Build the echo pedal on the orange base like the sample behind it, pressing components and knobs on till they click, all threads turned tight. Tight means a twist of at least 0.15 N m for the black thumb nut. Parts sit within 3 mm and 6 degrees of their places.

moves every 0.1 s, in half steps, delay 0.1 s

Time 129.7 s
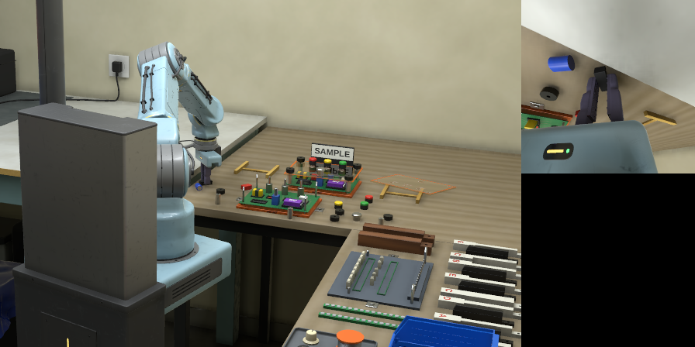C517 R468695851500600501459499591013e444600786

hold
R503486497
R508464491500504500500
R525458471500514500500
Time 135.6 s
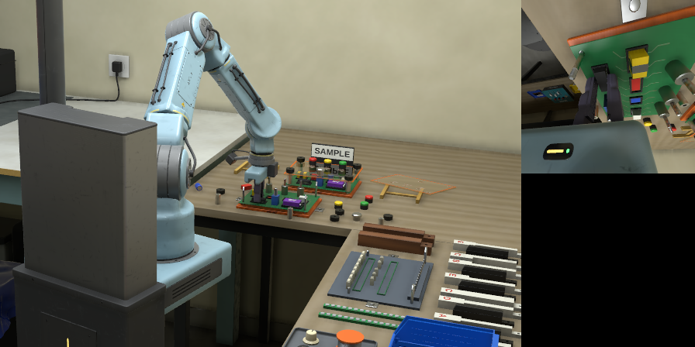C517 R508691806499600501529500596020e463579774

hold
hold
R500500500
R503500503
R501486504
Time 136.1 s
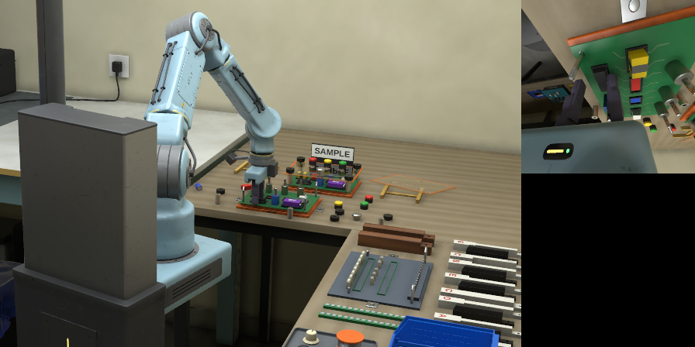C517 R508691806499600501529500596034e463579774

R500464506
R496452522498508491500
R492458552494522481500
R483474575488532474500
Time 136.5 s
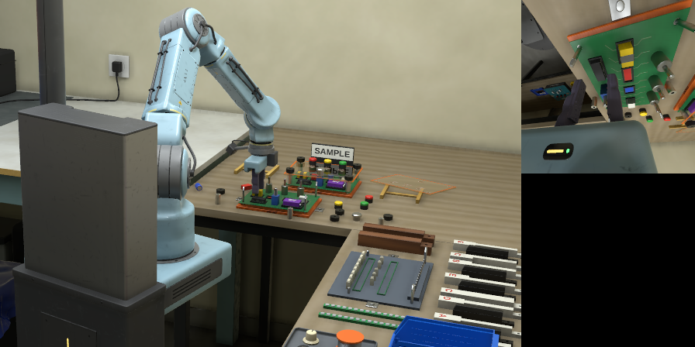C517 R508683810503600499534499594034e460577773

R484482585485536471500
R484484588484536469500
R481486585484534472500
R483488578483532475500
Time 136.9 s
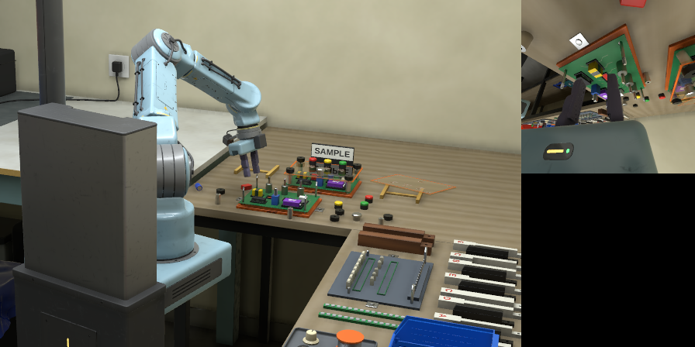C517 R504679828522596485557500582034e442592782

R485492566484528479500
R488496556486522483500
R489502552487520485500
R491522545488518486500
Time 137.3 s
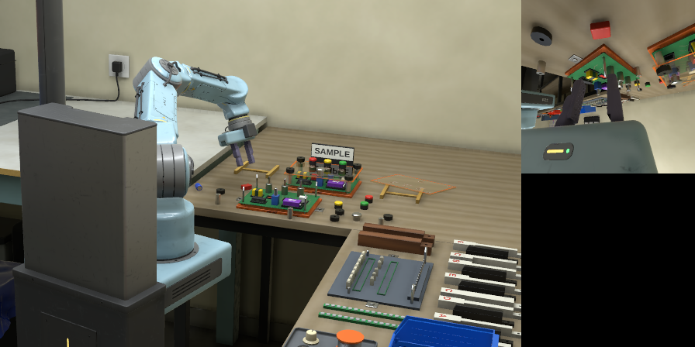C517 R500677842531590468572500570034e442611790

R493540538491516489500
R498548523495510494500
R499548508
R498532501
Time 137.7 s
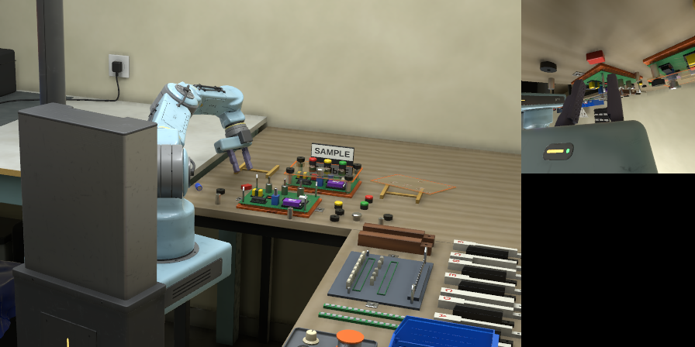C517 R499685848533585460578499562034e452627794

hold
hold
hold
hold
R505514493498498501500
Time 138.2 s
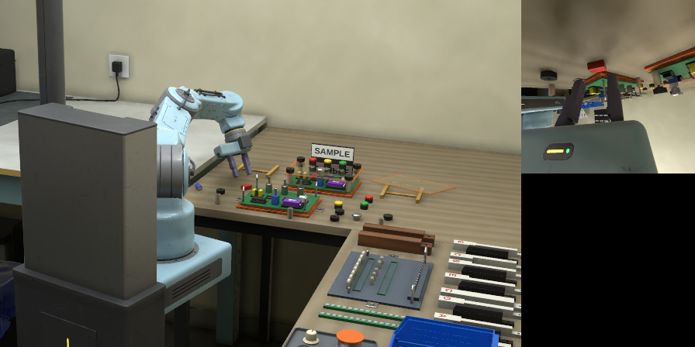C517 R499688848533585460578499562034e452630794

R507528486
R508534485
R509528486
R506518489
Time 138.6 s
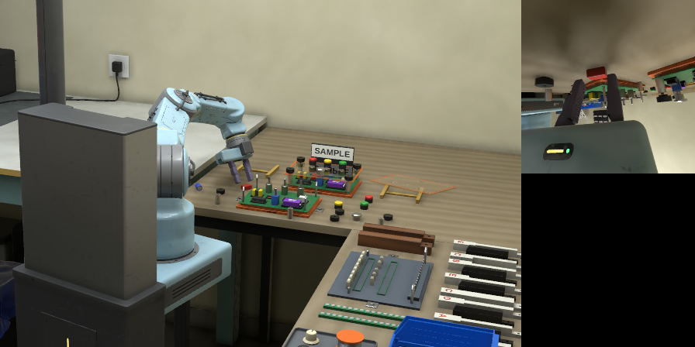C517 R500693846533585460578500563034e451631794

R500508494
R499502498
hold
hold
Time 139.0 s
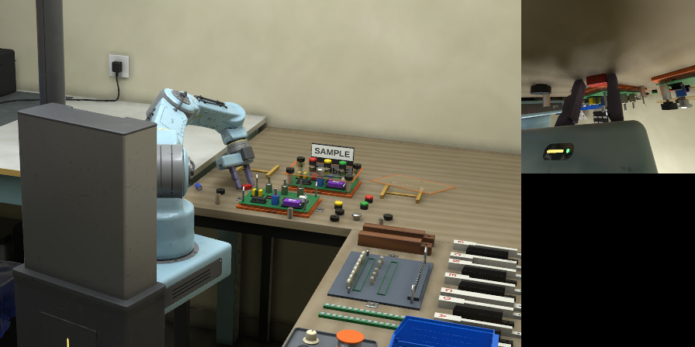C517 R501695845533585460578500563034e450631794

hold
R500500500500500500466
hold
hold
hold
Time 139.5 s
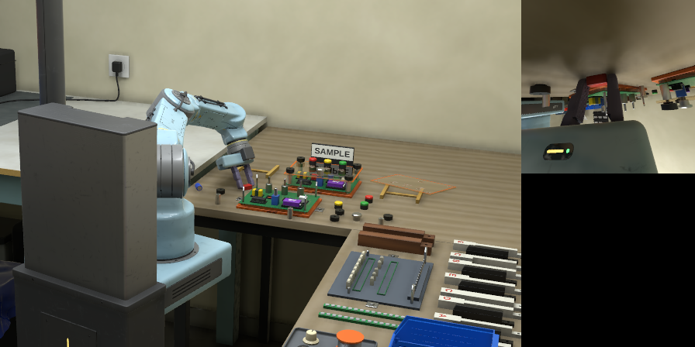C517 R501695845533585460578500563027e450631794

hold
hold
R498490501503500503500
R497474505508500506500
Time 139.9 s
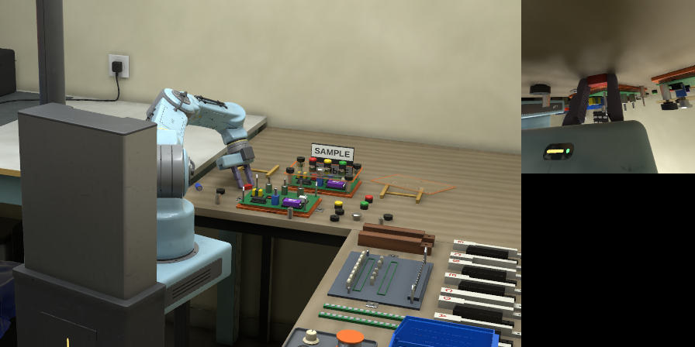C517 R501695845533585460578500563026e450631794

R495472512519500516500
R491488521532500528500
R491500526540500534500e506442489
R491504529544500536500
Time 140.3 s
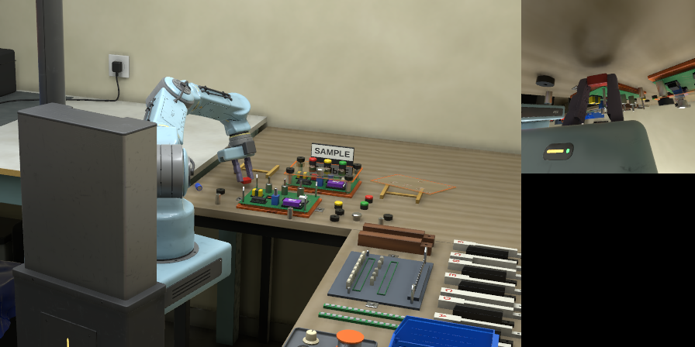C517 R500691847523593472578500563026e450622793

R489504530543500534500
R489502530543500534500
R488500529544500536500
R488500529544500536500
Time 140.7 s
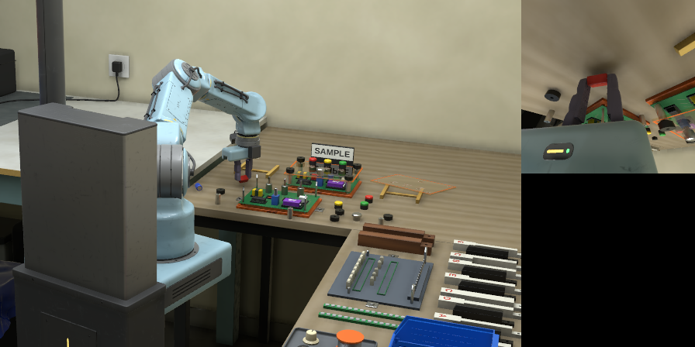C517 R498692854497600505578500563026e455610790

R489498530544500536500
R489498530543498537500
R490496528543498537500
R490494528544500536500e570500489
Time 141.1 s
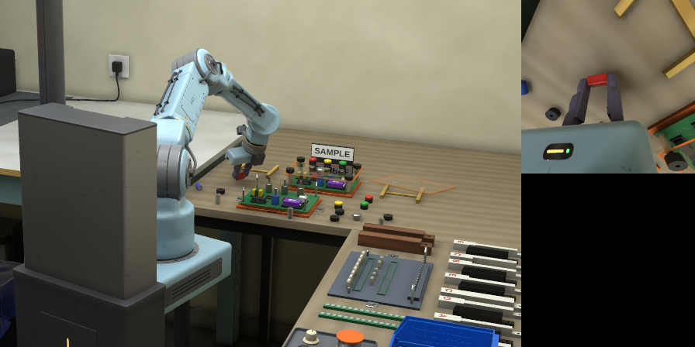C517 R495691861471589536578500563026e468603787

R490496528543500534500
R488498526540498534500
R491506521532498528500
R498520513520500517500
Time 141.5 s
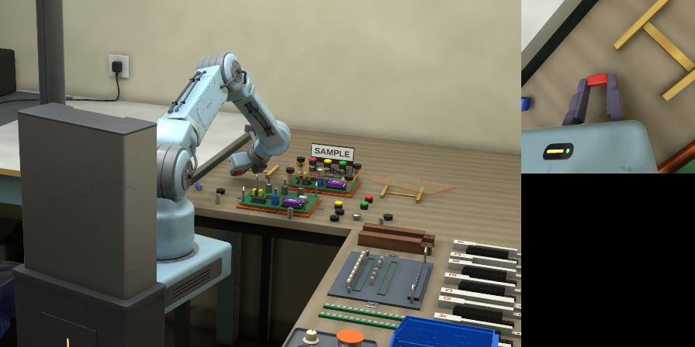C517 R493690867452563561578500563026e482605785

R498524507511500509500
hold
hold
R499500498
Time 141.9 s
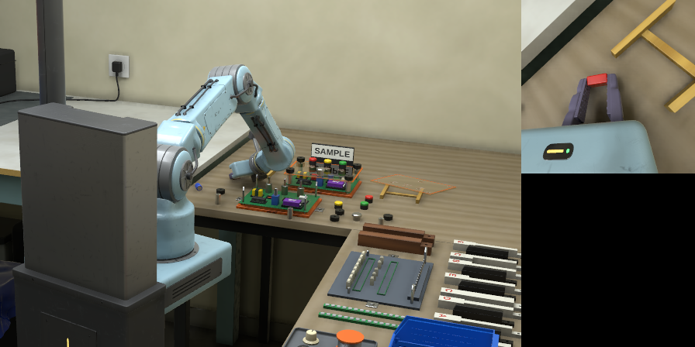C517 R493693868447552567578500563026e488610785

hold
R500500500500500500510
R500500500500500500509
hold
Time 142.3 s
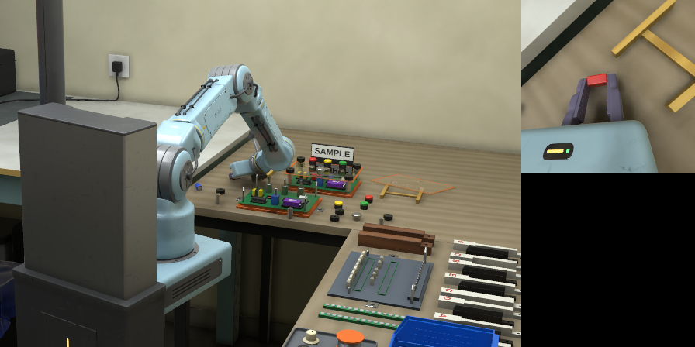C517 R493693868447552567578500563031e488610785

hold
R501500502
R505500503
R505486503499496498500
R501462502497492497500
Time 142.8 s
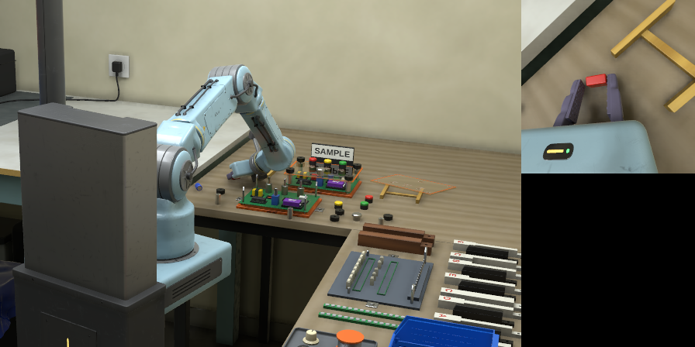C517 R493693869447552567578500563036e488611785

R496456498491478489500e479484503
R490476495482458479500e474512512
R488492495478444471500e480538517
R489498494477440467500
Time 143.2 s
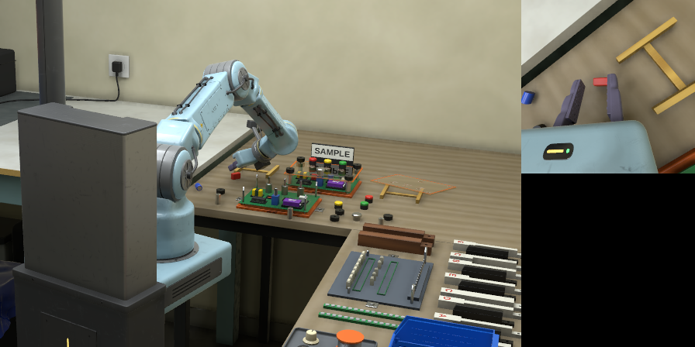C517 R492686868441562552565499576036e484609785

R492496494481438463500
R492496494487438461500
R492496488492438460500
R490494482496438459500
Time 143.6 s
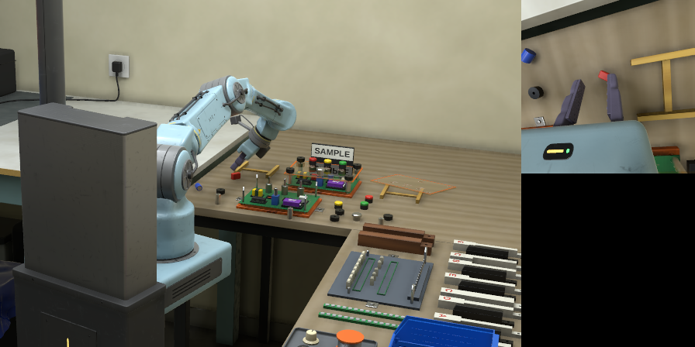C517 R490686866446583515524498597036e482621789

R491494484500438457500
R498492494504438459500
R501492507510436460500
R503492519514438461500
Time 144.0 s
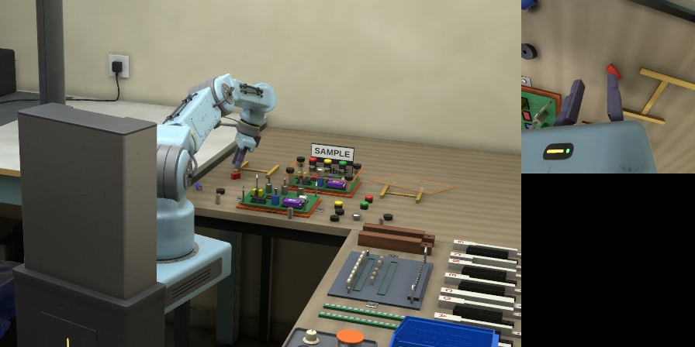C517 R489684864473596495477499597036e474622791

R501496520517446467500
R501514513513462478500
R498520504508478488500
hold
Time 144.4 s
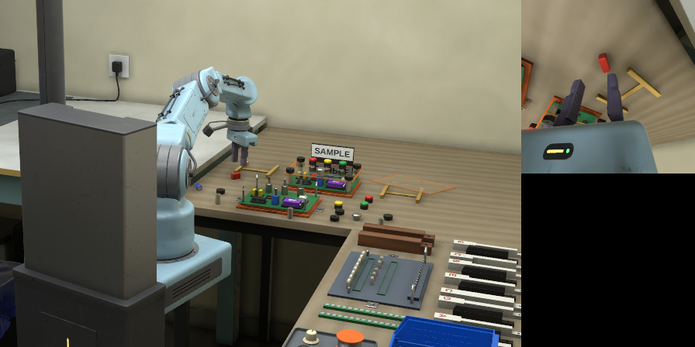C517 R489684867498600499441499581036e465617792

hold
hold
hold
hold
R498516501500502500486
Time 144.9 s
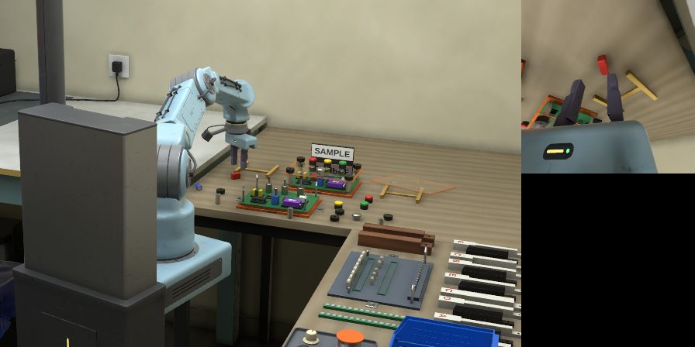C517 R489686867500600501438499579036e464616792

R497532500
R497538500
R499532498
R502520499
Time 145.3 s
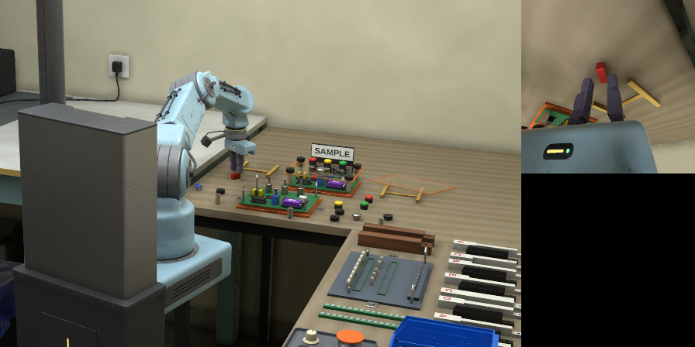C517 R489691867500600501439499579022e464619792

R502510499
hold
hold
hold
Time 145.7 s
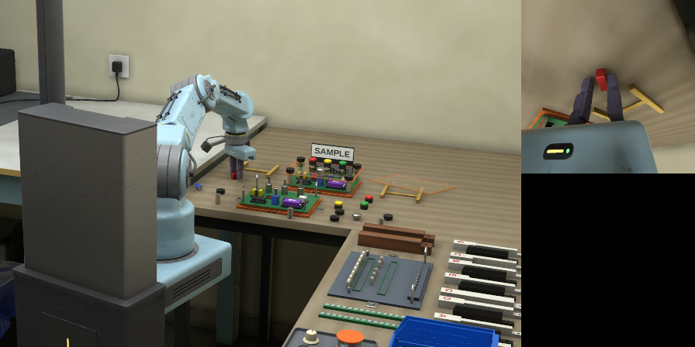C517 R489694867500600501439499579022e464621792

R500500500500500500478
hold
hold
hold
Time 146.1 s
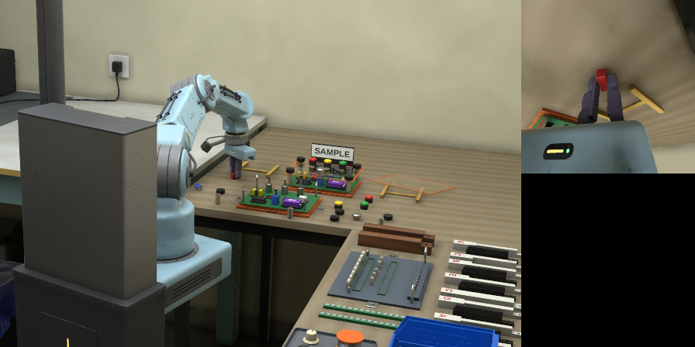C517 R489694867500600501439499579012e464621792

hold
hold
R503486495500502500500
R507460486500506500500
